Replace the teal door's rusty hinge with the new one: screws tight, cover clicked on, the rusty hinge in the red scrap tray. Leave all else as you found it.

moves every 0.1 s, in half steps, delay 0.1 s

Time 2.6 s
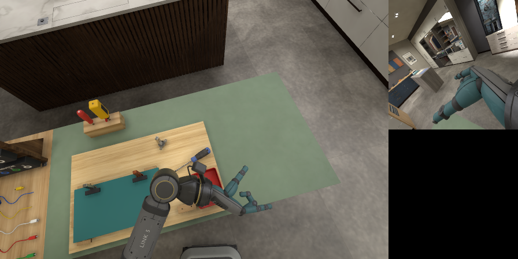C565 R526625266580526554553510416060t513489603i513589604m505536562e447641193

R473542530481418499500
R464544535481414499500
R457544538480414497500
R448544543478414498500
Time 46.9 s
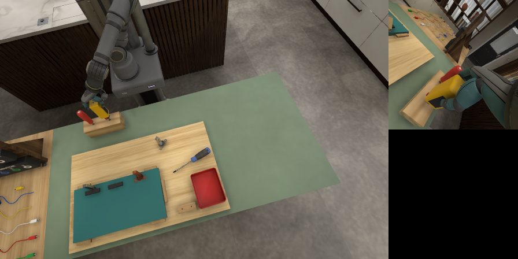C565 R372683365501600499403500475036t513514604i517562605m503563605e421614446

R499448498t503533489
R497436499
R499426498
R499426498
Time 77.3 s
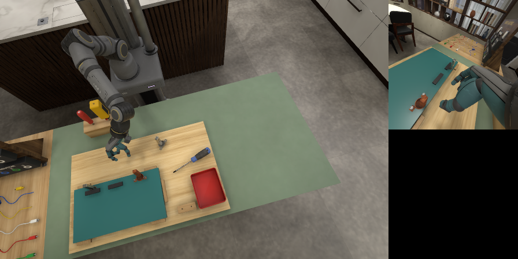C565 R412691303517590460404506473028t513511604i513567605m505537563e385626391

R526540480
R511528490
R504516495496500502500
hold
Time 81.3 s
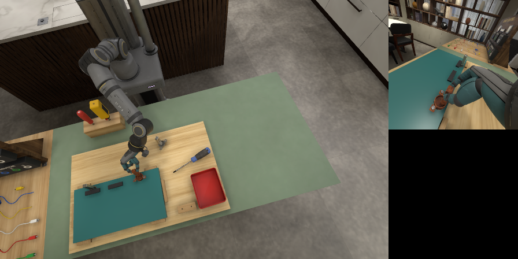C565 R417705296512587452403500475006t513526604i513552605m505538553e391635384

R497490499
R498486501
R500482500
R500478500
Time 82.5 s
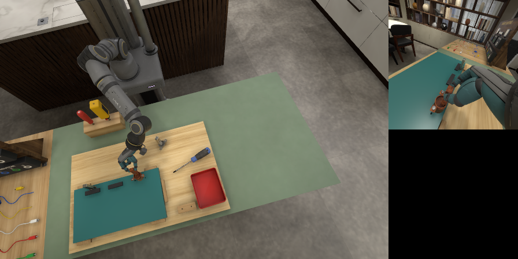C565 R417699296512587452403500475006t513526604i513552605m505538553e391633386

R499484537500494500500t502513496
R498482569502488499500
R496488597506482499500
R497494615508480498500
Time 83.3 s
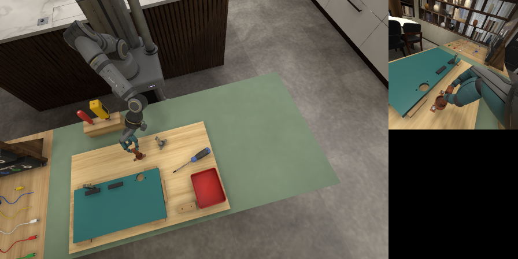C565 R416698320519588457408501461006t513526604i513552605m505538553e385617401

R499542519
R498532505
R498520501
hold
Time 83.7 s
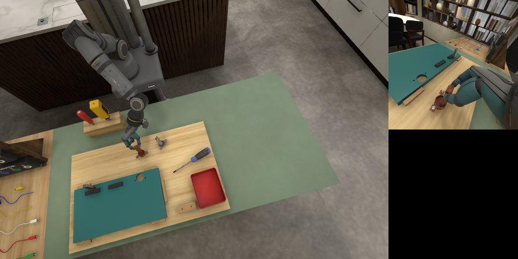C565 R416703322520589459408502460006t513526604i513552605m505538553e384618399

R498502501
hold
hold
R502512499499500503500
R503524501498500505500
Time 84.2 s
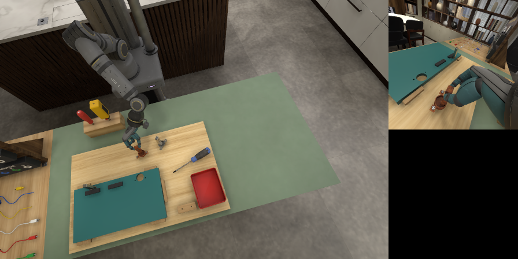C565 R416704322520589459408502460006t513526604i513552605m505538553e384618399

R503528501
R500524500
hold
Rt502510497i501490497
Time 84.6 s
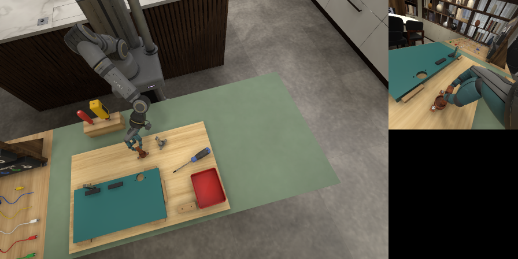C565 R417708322518589458408500460006t513526604i513552605m505538553e385620397

R500502500t500503499i500497499
R500500500t500499500i500501500
Rt500499500i500501500
Rt500498500i500502500
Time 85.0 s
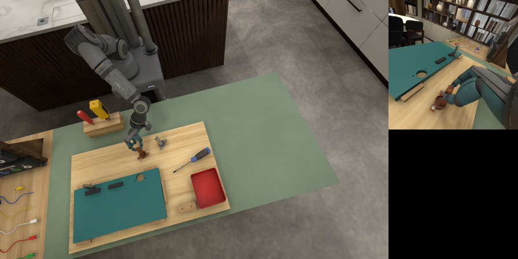C565 R417708322518589458408499460009t513524605i513554606m505538553e385620397

Rt500498500i500502500
Rt500494500i500506500m500500501
Rt500490500i500510500m500500502
Rt500490500i500510500m500498506
Rt500494500m500498506
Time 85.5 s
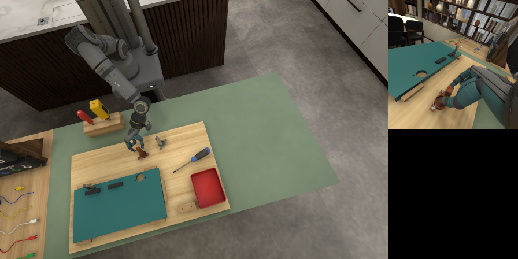C565 R417708322518589458408499460021t513516605i513563606m505537555e385620397

Rt500497500m500499506
Rm500500504
Rm500501503
hold
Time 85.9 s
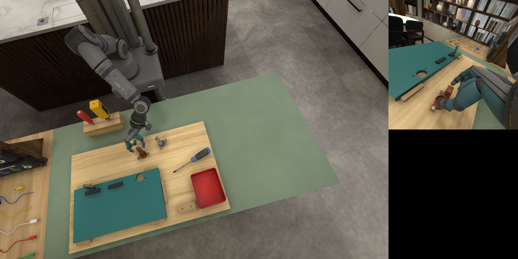C565 R417708322518589458408499460025t513513605i513566606m505537562e385620397

hold
R496476505
R497454511500496500500t500498500i500502500
R505434522500484500500
R518430531499470498500
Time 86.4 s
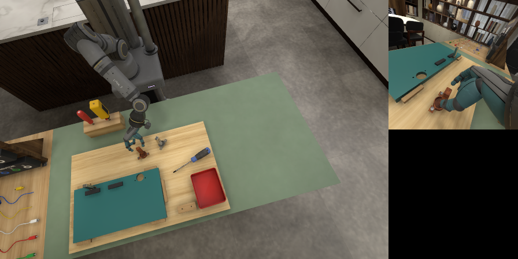C565 R416703324519589459409499458027t513512605i513567606m505537562e385617401

R539442536498448496500
R556462538495430496500
R567478542495418496500
R571486540495416496500e498474560
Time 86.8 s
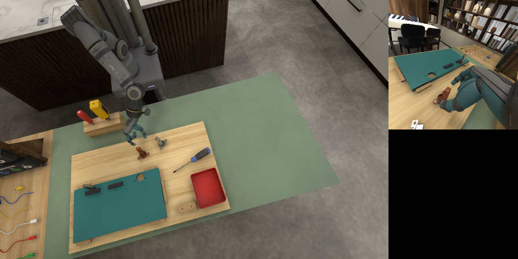C565 R424696330533588465427500432028t513511605i513568606m505537562e384610413

R561494534498426496500
R547504525498442496500
R529516516499462498500
R516524510
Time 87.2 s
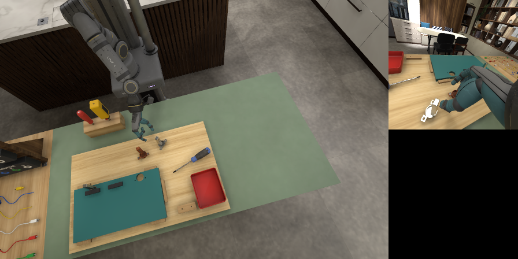C565 R433696335544587477455500411028t513511605i513568606m505537562e383608418

R507520505
R503512501
R500504500500498500500
hold
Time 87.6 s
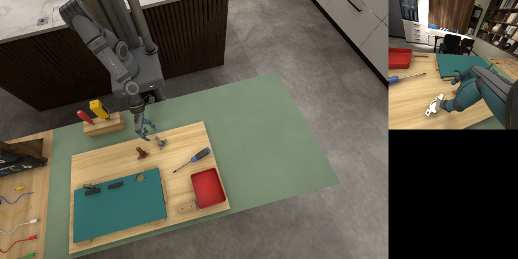C565 R434698336545587479458500409028t513511605i513568606m505537562e383608416

R499500498
hold
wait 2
R504516498501502497500t500503500i500498500
R509532495501504497500t500506500i500495500
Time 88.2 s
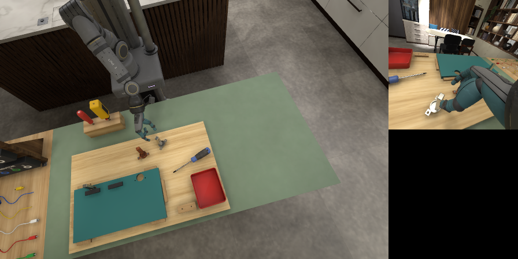C565 R434698335545587479458500409028t513512605i513567606m505537562e383609415

R512546493
R513548491500504500500t500502500i500497500
R513542491500504500500t500506499i500493499m500500499
R512534493t500502500i500497500m500499500
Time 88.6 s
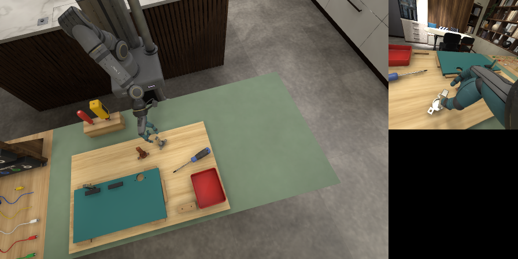C565 R436705334545586478456500410020t513517604i513562606m505537562e381613407

Rt500501500i500499500m500500501
Rt500498500i500502500m500500501
R501504497
Rt500502500i500497500
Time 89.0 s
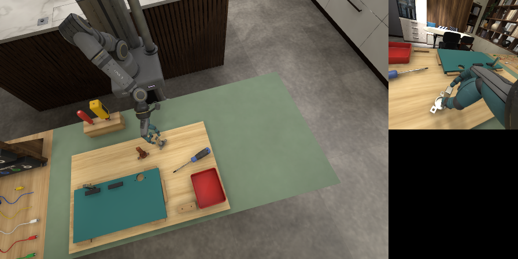C565 R437708334545586478456500410019t513517604i513561605m505537562e381615404

Rt500505500i500495500
hold
Rt500504500i500495500
Rt500504500i500495500
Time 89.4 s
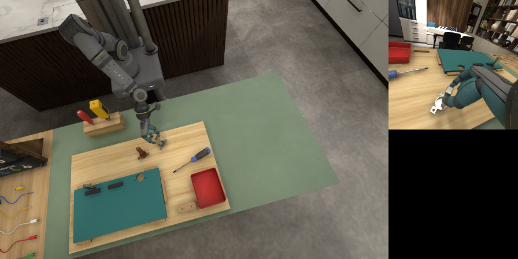C565 R437708334545586478456500410011t513522604i513556605m505537562e381615404

Rt500504500i500495500
Rt500504500i500495500
Rt500499500i500495500
Rt500503499i500496499
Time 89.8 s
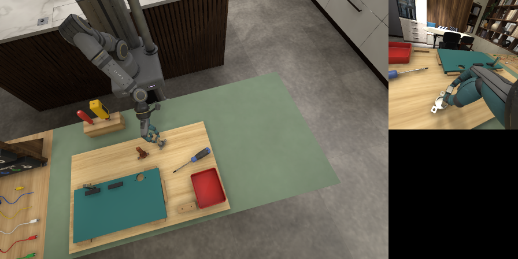C565 R437708334545586478456500410008t513523605i513552606m505537562e381615404

Rt501509498i501492497m500500498
R500498500t501514496i502490496m500500497
R500492500
R500486500t501513496i502489496m500500497
R497476499m500500497
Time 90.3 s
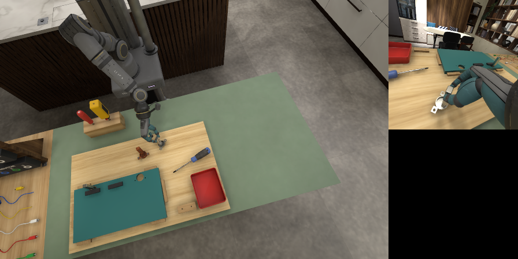C565 R437708334545586478455500410006t513526604i513551605m505537560e382614404

R497470499i501488496
R497468499
R499470498i502488496m500500497
R500478500
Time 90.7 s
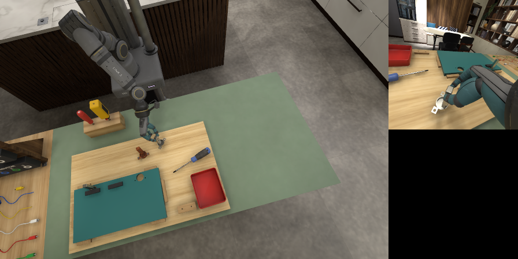C565 R437704334545586478455500410006t513526604i513551605m505537557e382612408

hold
Rm500500498
hold
hold
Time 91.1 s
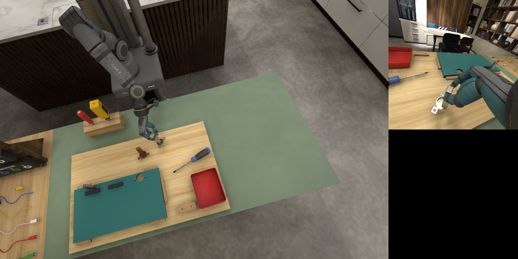C565 R437702334545586478455500410006t513526604i513551605m505537554e382611410

R496486493499504498500
R490474485499510498500
R475470457495530496500
R458476429492552493500
R445484404488570490500
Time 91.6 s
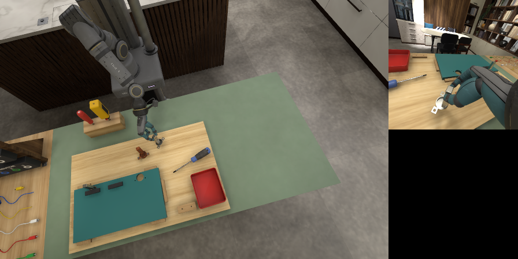C565 R435698330544586473449500414006t513526604i513551605m505537553e383611409

R439488392487580489500
R436490387485584490500
R436492387485584490500
R439494392486580491500
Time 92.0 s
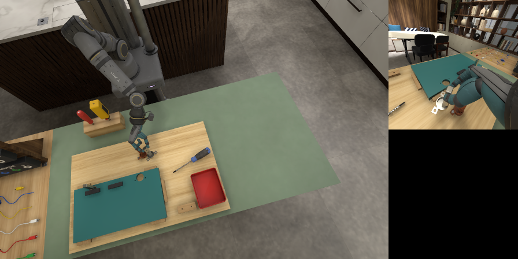C565 R426696313534581452418499442006t513526604i513551605m505537553e385619398

R445498404489572492500e525576428
R459512431492554493500
R473526458494534497500
R484532479
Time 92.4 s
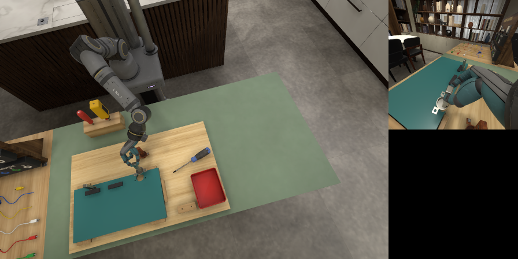C565 R418697299517577438403501475006t512526604i513551605m505537553e388629388

R494528492
hold
hold
R500502500
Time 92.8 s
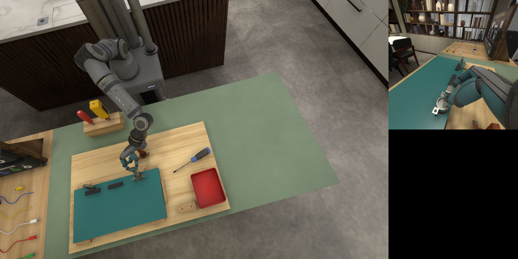C565 R417701297514576436402501480006t512526604i513551605m505537553e389632387

hold
hold
hold
Re514492506
R498500501e529484512
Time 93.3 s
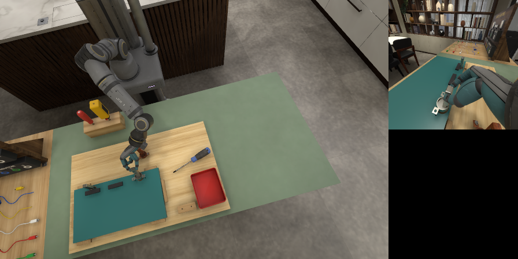C565 R417701297514576436402501479006t512526604i513551605m505537553e389632387

Re542480519
Re548480522
Re548482522
hold
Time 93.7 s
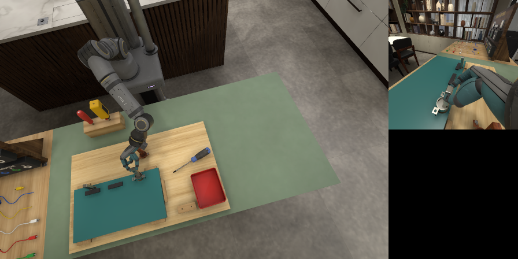C565 R417701297514576436402501479006t512526604i513551605m505537553e396629390

hold
hold
hold
hold
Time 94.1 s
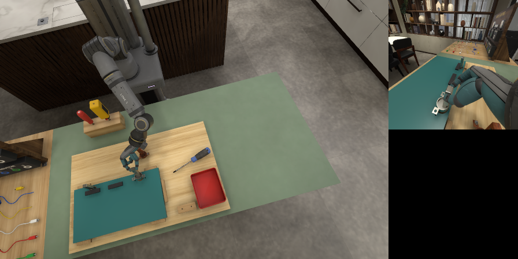C565 R417701297514576436402501479006t512526604i513551605m505537553e398628391

R497504499497504499500
R496510500495506498500
R496514500
R496516502
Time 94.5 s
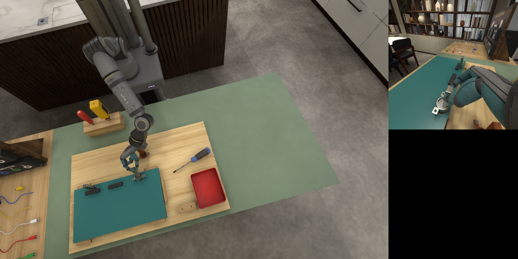C565 R417702297513575435402501481006t512526604i513551605m505537553e399629390

R498514501e512504501
R498510501499500498500e513502502
R500508500502500499500e513502502
R499506498504500500500
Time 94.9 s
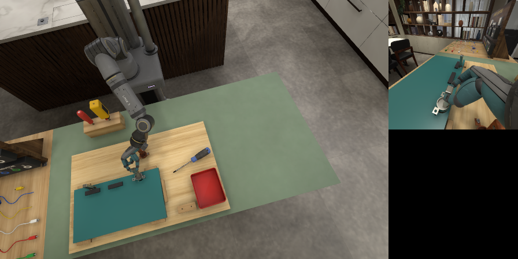C565 R416704297513574434402501482006t512526604i513551605m505537553e400629391

R499504494510500502500
R502502490515500503500t503512497m500501499
R502502487518500504500
R502504487518500504500
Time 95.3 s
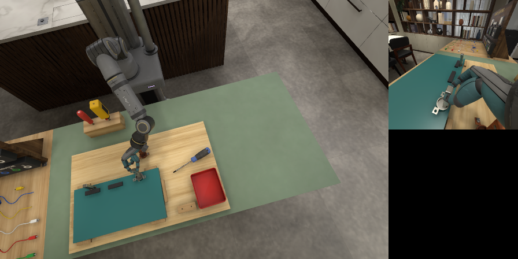C565 R417705296512578438402501482006t513526604i513551605m505537553e401631389

R501506488516500505500
R500508491513500502500
R501506493508500503500
R501504497504500500500
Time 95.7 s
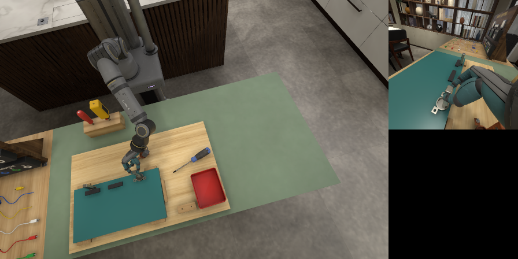C565 R417706295510583445402500482006t514526604i513551605m505538553e401634387

R499500498
hold
hold
Rt501512496
hold
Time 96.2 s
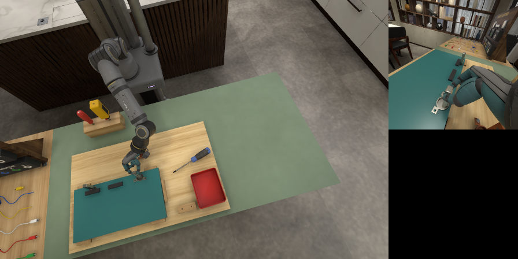C565 R417707294510584446402501482006t514526604i513551605m505538553e401635387

R498500501500496500500
R497500499500490500500
R497498499500486500500
hold
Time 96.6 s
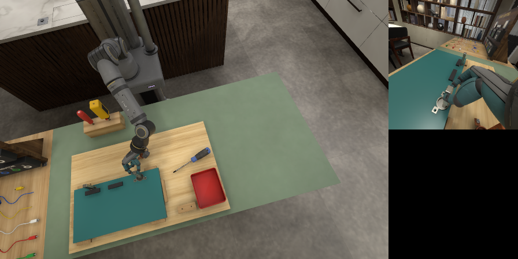C565 R417707294512584446402500479006t514526604i513551605m505538553e400634387

hold
R498500501
hold
hold
hold
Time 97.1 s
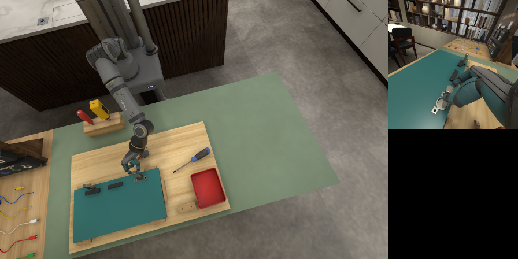C565 R417707294514584447403501476006t514526604i513551605m505538553e400633388

Rt500512497
hold
Rt500507499i501495499
Rt500493502i499510502m500499502
Rt500480502i499524502m500499503
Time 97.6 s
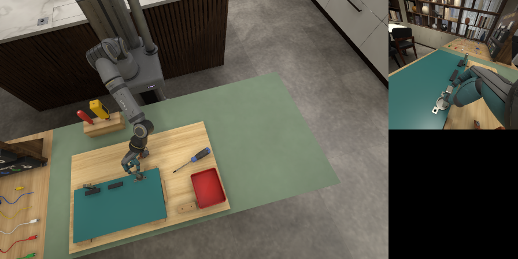C565 R417707294514584447403501476007t513525605i513552606m505538553e400633388

Rt499468499i499533499m500499508
Rt500472498i500526497m500500505
Rt501481496i501516496m500500505
Rt501491498m500500504
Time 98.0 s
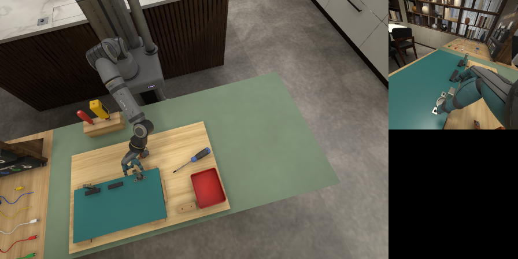C565 R417707294514584447403501476052t512495605i512584605m505537559e400633388

Rm500500503
R498496501
R497478508
R496452518501496502500t500503501i500497501
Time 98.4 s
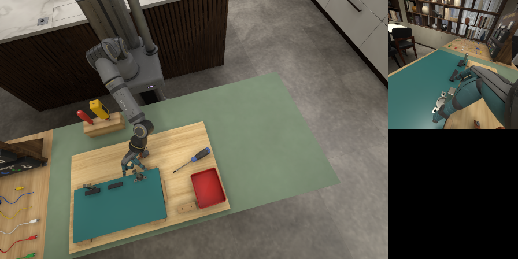C565 R417707295514584447403501476059t513490603i513586605m505537562e400632388

R498418530510480511500t500508500i500492497
R503394541519462519500t500511497i500488491
R509392547529444530500t500512491i500489488
R514406552535432536500t500512487i500491488
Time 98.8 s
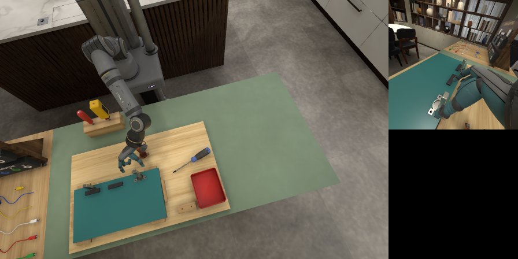C565 R417695299514587453406497465043t513500603i513574600m505537562e396623395

R516438552537426540500t500510490i501490494
R518468552537422541500t500511493i501490497
R519500549537422541500t501510497i501490499e475478525
R519528549538424539500t501510499i500495500
